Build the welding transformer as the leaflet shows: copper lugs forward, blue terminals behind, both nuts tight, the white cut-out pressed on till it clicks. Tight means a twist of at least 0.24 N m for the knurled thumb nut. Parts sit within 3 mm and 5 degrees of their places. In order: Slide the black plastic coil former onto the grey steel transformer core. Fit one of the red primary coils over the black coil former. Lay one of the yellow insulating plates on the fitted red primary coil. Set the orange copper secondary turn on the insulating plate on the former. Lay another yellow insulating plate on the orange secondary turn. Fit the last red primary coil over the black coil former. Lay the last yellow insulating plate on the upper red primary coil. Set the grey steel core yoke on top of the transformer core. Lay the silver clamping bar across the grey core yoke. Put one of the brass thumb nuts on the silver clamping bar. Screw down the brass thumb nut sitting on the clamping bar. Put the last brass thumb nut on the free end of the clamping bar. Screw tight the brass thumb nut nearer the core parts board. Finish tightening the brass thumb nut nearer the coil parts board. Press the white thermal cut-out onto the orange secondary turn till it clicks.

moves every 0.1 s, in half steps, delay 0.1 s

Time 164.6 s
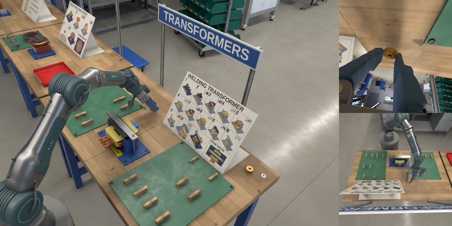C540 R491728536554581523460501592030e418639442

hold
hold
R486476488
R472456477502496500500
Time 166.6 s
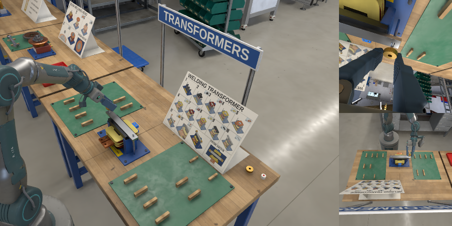C540 R440699498547581537438500579030e389603393

hold
R499496496
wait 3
R500500498498498500500
R501502496
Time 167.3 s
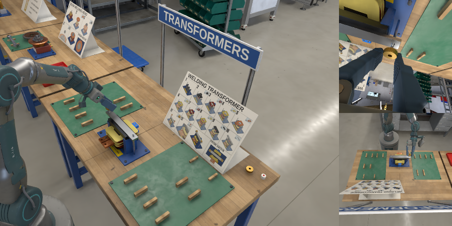C540 R440698498547581537438500579030e389603393

R501502496
R499500496
R500502498
R500504498
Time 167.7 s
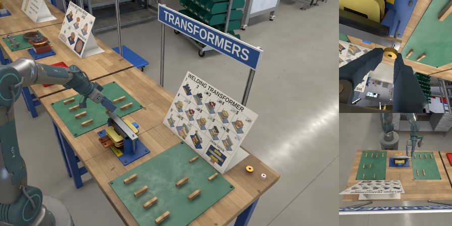C540 R440699498546581536438501578030e389603393

R500506498
R499506496
R499506496
R499508496
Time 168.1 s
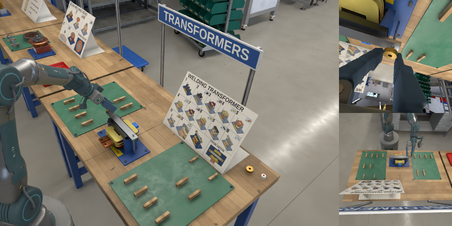C540 R440701498546581536438500578030e390603394

hold
hold
hold
R499498496500500500515
hold
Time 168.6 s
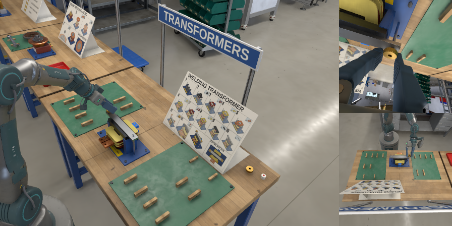C540 R440702498546581537438500578030e390603395

hold
R499498496
R497498494496490503500
R491500495493470507500
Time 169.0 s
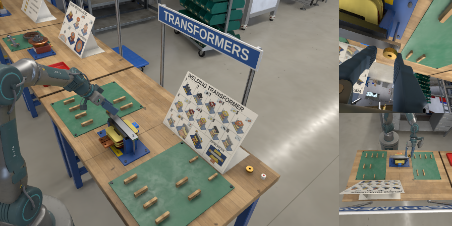C540 R440702498546581537437500578045e390603395

R489500494490454510500
R487498494488448510500
R487498494486446511500
R486498492485442509500
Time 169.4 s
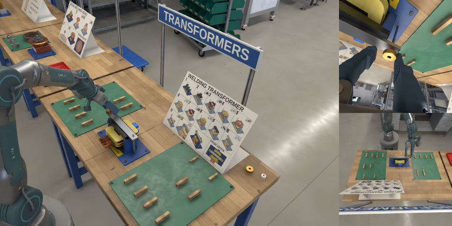C540 R438703498530586541419501559045e391602392

R486500488481432507500
R485500484477422506500
R486500480472412503500
R490502475471404499500
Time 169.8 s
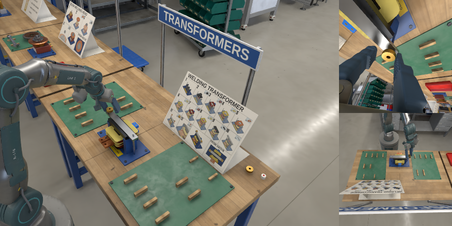C540 R435703496507592538401501516045e395603394

R495500472470400493500
R501500471470398489500
R507498472473398482500
R514498475476400478500
